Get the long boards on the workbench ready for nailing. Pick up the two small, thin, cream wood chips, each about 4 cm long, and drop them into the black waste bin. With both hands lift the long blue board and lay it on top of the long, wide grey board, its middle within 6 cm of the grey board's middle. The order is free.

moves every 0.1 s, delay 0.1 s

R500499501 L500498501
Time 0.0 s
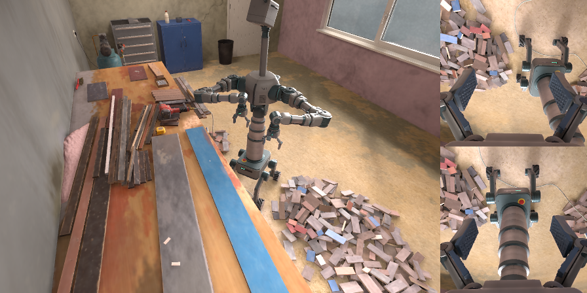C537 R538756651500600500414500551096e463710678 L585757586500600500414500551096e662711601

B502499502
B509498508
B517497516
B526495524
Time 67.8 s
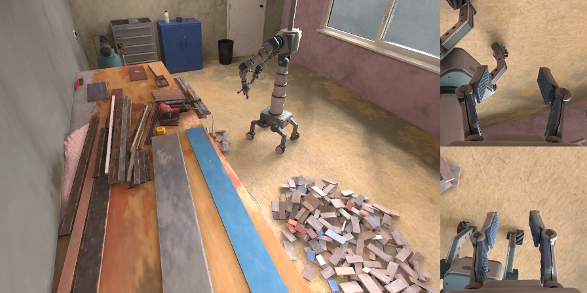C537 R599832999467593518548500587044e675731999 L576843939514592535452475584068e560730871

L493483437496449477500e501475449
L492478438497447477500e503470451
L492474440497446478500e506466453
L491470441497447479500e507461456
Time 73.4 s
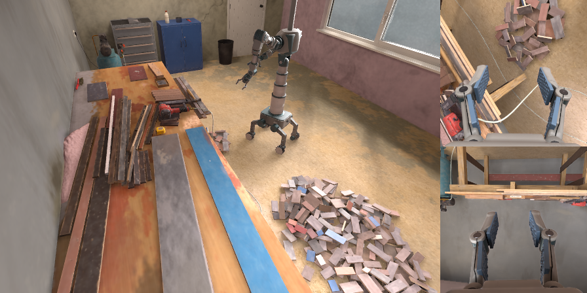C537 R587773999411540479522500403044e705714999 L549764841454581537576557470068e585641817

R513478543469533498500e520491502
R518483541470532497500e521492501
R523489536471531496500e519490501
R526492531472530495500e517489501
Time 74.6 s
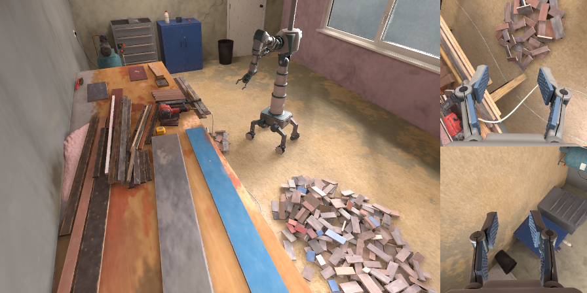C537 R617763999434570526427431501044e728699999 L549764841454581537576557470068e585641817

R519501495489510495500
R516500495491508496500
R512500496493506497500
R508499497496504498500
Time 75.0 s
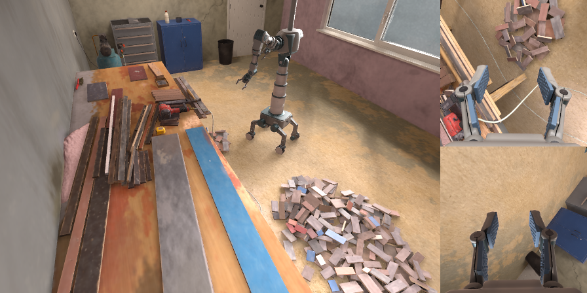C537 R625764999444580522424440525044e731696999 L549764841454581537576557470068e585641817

R505499499498502498500
hold
hold
hold
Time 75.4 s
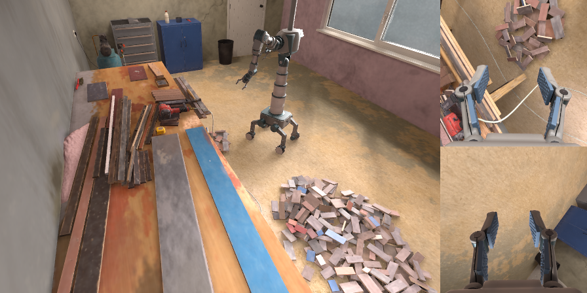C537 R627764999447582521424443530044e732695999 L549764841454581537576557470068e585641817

hold
hold
R502499500
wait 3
B498503500
B495511500
B492521499
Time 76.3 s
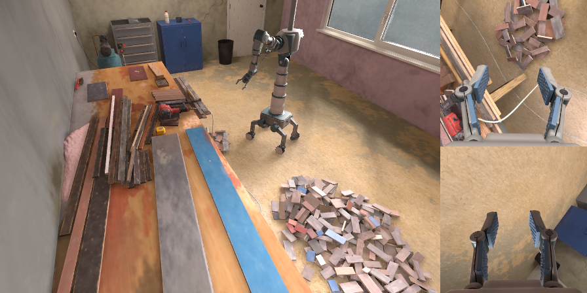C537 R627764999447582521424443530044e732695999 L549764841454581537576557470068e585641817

B488531498
L497503494 B485540498
B482547498
B480552498
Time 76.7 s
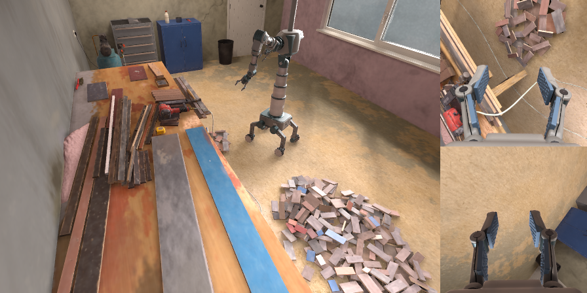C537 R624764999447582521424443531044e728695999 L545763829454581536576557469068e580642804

B477556498
B476559497
B476560497
B476560498
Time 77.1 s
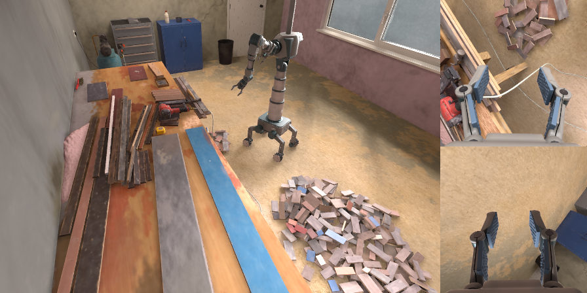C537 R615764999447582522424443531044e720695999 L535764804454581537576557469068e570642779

B476559498
B478556497
B480552497
B482545498
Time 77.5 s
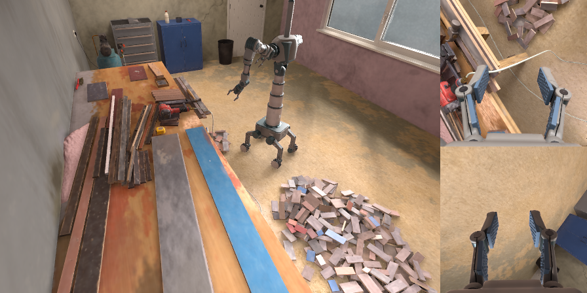C537 R607764988447582522424443531044e712695984 L525764778455581538576557469068e560641754

B485538499
B489529499
B492520499
B496511500
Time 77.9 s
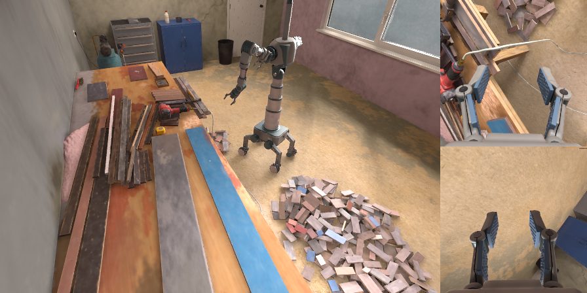C537 R601763970448582523424443532044e707695966 L517765760455581538576557468068e554641737

B499505500
B500507500
B500516501
B500526501
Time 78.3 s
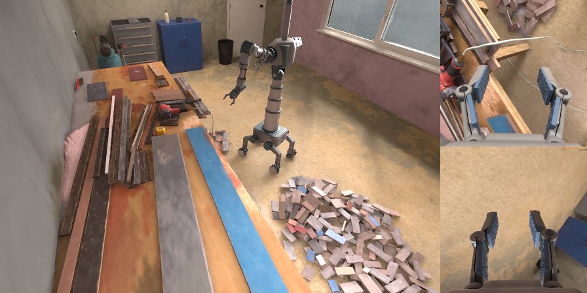C537 R601764968447582522424443532044e705695962 L517763758455581538575557468068e552640733

B500535501
B499543502
B499550503
B500554503
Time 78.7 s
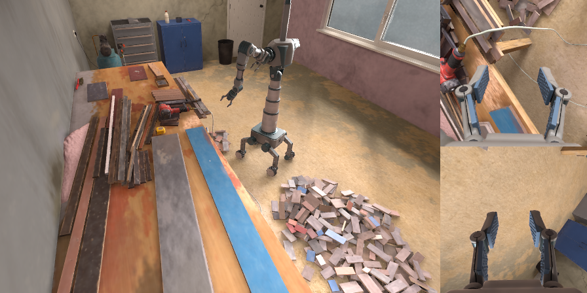C537 R591764957447582522424443532044e694695952 L508763747454581537575557468068e542642722

B500558503
B499561503
B499564503
B499567503
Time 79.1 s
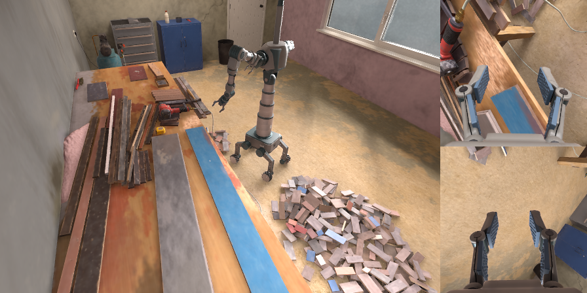C537 R571764936447582522424443531044e676695933 L491764725454581537576557469068e526642701

B499569503
B499568503
B500567503
B500565504
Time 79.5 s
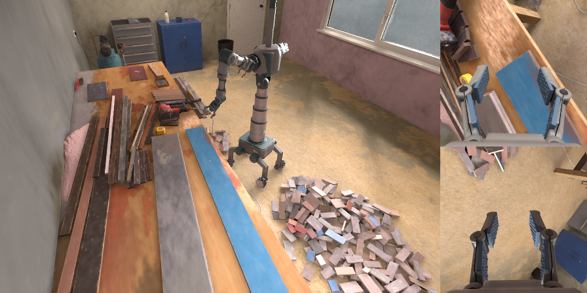C537 R551764913447582521424443530044e656695910 L472764701454581537576557470068e508641677

B499561503
B499555503
B500550503
B500544502
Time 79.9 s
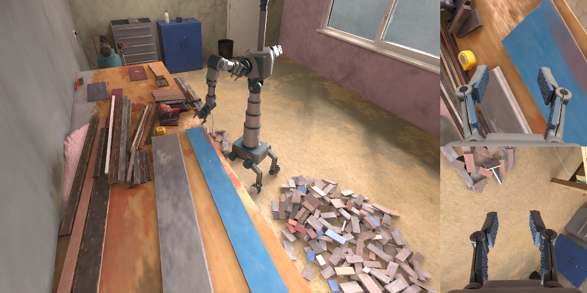C537 R532764890447582521423443529044e637695890 L455765678454581537577557471068e492641655

B499537501
B499529501
B500520501
B500512501
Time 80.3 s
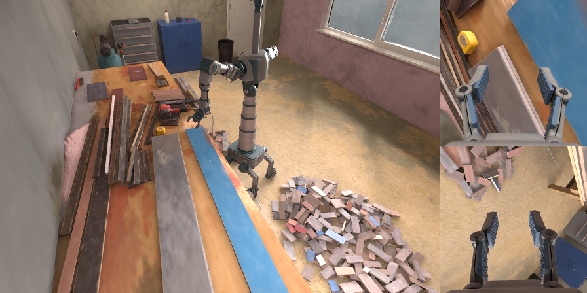C537 R521764877447582521423443529044e627695877 L445764665454581536577557471068e482641642

hold
hold
hold
hold
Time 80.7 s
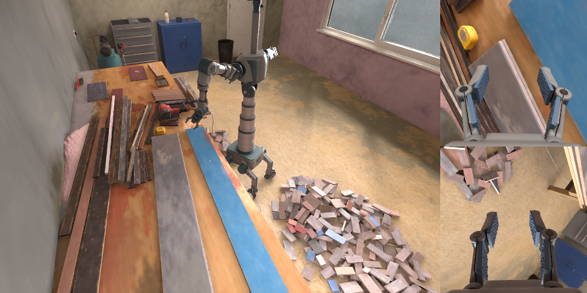C537 R519764875447582520423443529044e625695875 L444764663453581536577557471068e481640639

hold
hold
R500498498 B500501501
B499507505
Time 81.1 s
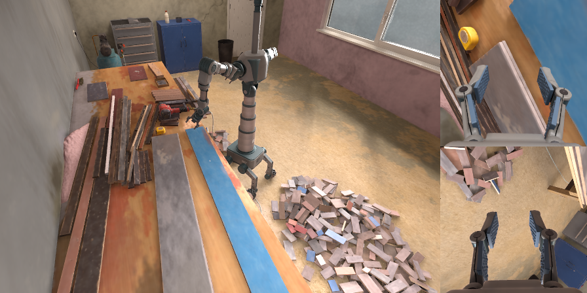C537 R519764875447582520423443529044e624695875 L444764663453581536577557471068e480641639

B498518513
B496531521
B495542528
B494551534
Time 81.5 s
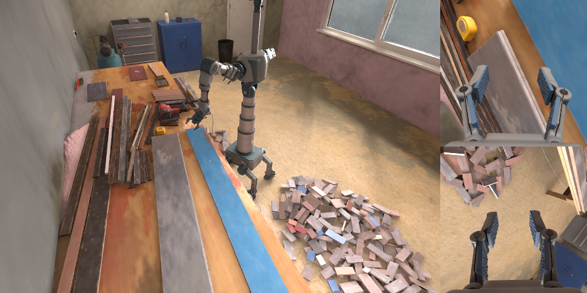C537 R509765867445582517422443526044e609695868 L444763651451581533578558474068e480642624

B493557539
B491561543
R501498499 L501498498 B491562544
B491561544
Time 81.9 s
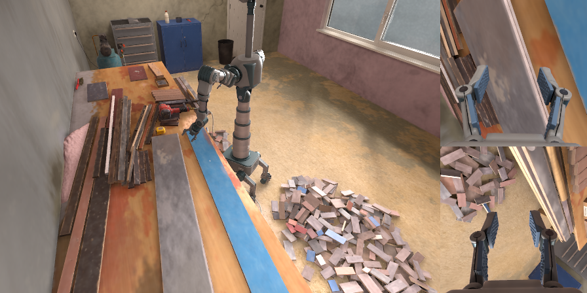C537 R480764834444582511419443515044e579695849 L442764612448581527581557485068e483642591

B491559543
B492555540
B493549534
B495541528
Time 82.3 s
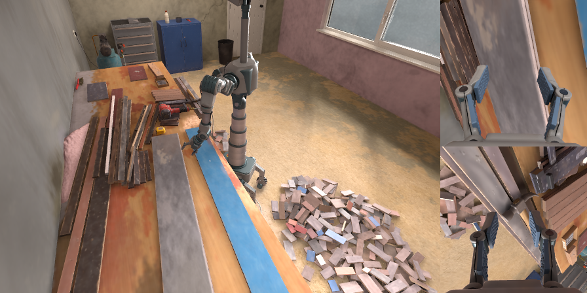C537 R459764804443582505418443506044e560695834 L447764579445581522582557494068e489641567

B496532522
B498520515
B499509507
B498508509
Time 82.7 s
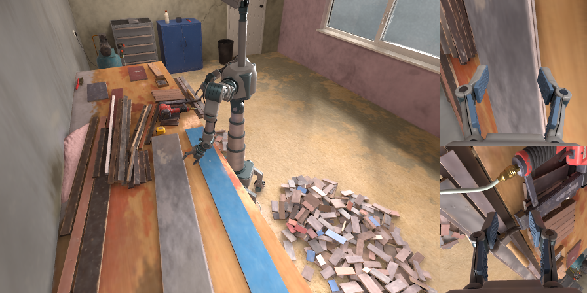C537 R448764784443582501418443500044e547695821 L451765558444581518582557500068e494640550

B495517521
B491532537
B487545551
B483554560
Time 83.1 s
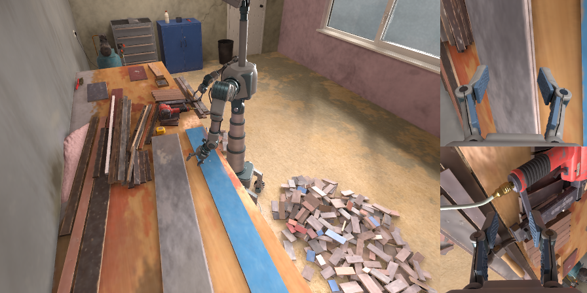C537 R442765775443582495418443496044e537695814 L460762550442581512582558504068e503641540

B482557565
B482555566
B483550562
B485542554
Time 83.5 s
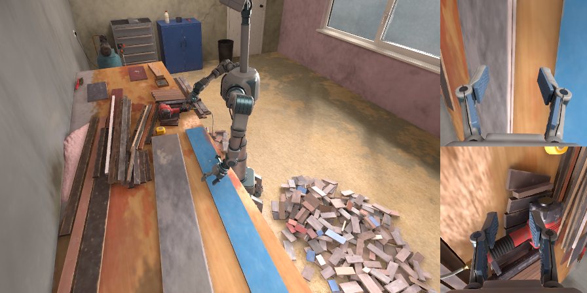C537 R425763724445582486421443478044e510696786 L487765508441581503579557521068e530642511

B489531541
B493518526
B497506511
hold
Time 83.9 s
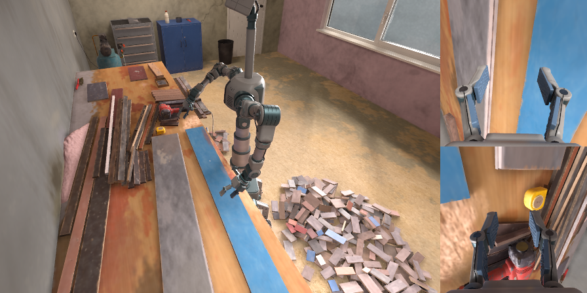C537 R421763694447582479424443468044e498695767 L511765487441581495576557532068e553640497

hold
hold
hold
hold
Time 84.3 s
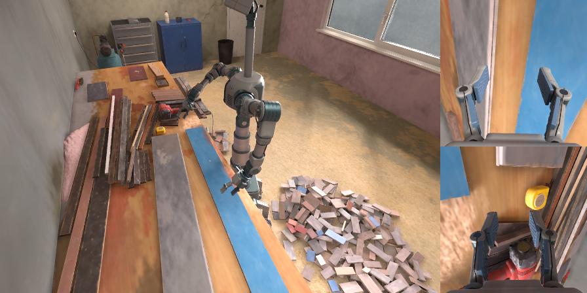C537 R420765698447582478424443469044e498695768 L510763491441581494576557531068e554640498

hold
hold
hold
hold
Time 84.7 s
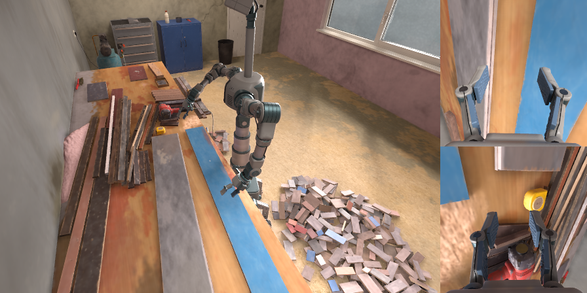C537 R420764695447582478424443468044e497695766 L511764488441581494576557532068e553641496

R502503500500500500460 L500501497500500500460 B500500500
R503508496500500500460 L498506490500500500460
R504514491500500500460 L495514480500500500460
R505519488500500500467 L493520472500500500460
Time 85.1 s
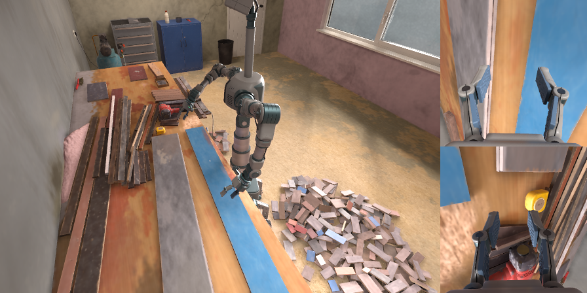C537 R421766694447582478424443468033e497696766 L510766486441581495576557531058e553643495

R506524486 L492524466500500500461
R506527485 L492526463
R507528485 L492527462
R507526485 L491525463499499501500
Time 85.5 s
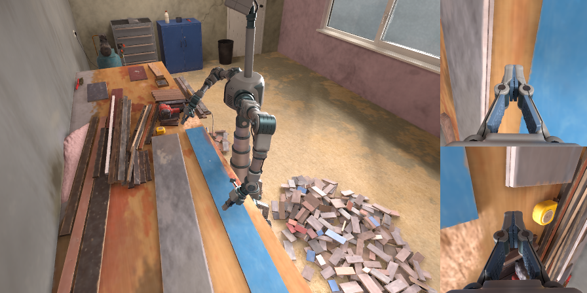C537 R423777688447582478424443468000e493704762 L506777472441581495576557531000e548655490

R506522487 L493521468
R504517491499500501500 L495517475
R503510495 L497509484
R502505498 L500503492
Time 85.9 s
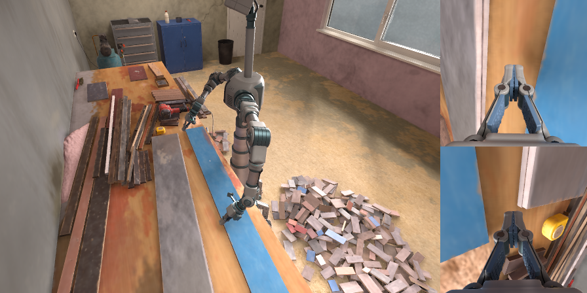C537 R425787682447582478424443469000e491711758 L503787457441580495575558531000e544669487

R501501500 L500499498
hold
L500498501
hold
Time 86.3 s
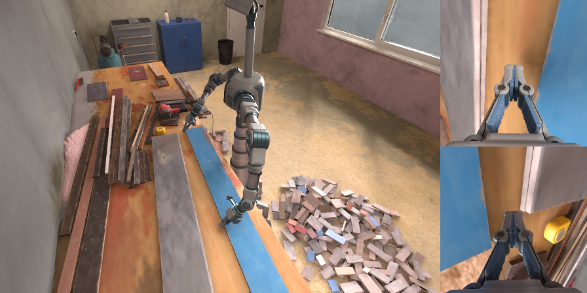C537 R425789681447582478424442469000e491713757 L502789455441580495575558531000e544671487

R501499501 L501499501
R501502501 L501501501
R500505500 L501505501
R500510500 L501510501
R501513501 L502514501
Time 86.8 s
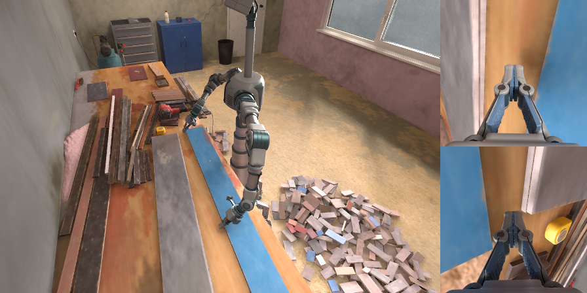C537 R425790681447582478424442469000e491713757 L502790455441580494575558531000e543672487

R503513502 L507514503
R506510503 L512510506
R511505505 L518505508
R513501506 L523501510
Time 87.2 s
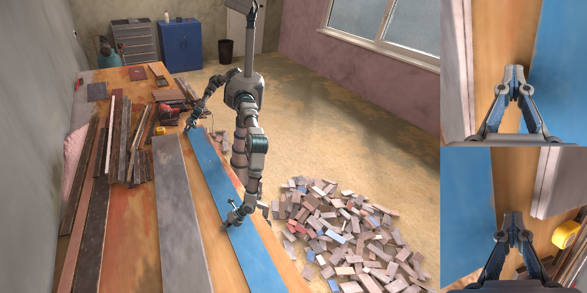C537 R426796681447582478424442469000e492716756 L505796456441580495575558532000e543678487

R514499506 L529501512
R516499507 L529501513500500499500
R516499507 L528501513
R515500506 L528502513
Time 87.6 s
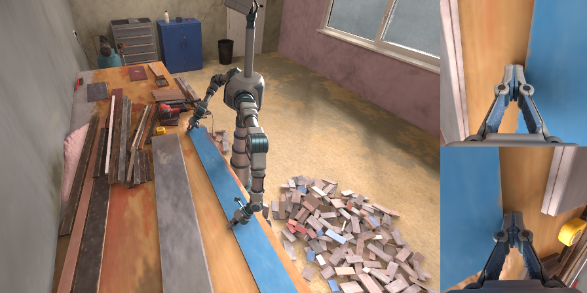C537 R433796684447582478425442469000e497715759 L516796460440580494575558531000e544676487

R515500506 L528502513
R515499507 L529502513
R516499507 L529502513
R515499506 L528502513
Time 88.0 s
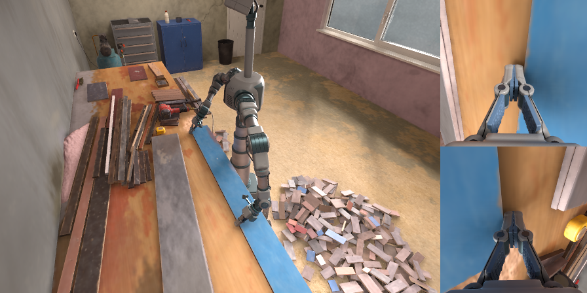C537 R439796687447582478424442469000e501713762 L527796465440580493575559531000e544677487

R513499505 L524502512
R510499505 L520502510
R506499503 L514502507
R504499501 L509502505
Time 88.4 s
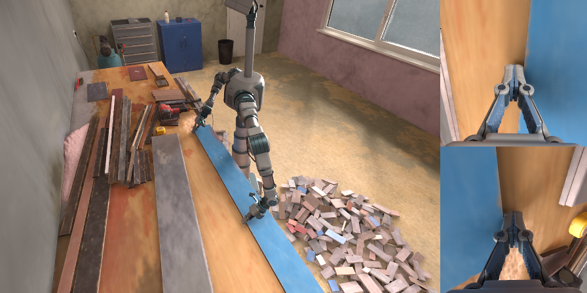C537 R443797689447582478424442469000e503712763 L535796468440580494575559531000e545678487

hold
hold
hold
hold
R501495501500500501500 L502496502499499501500
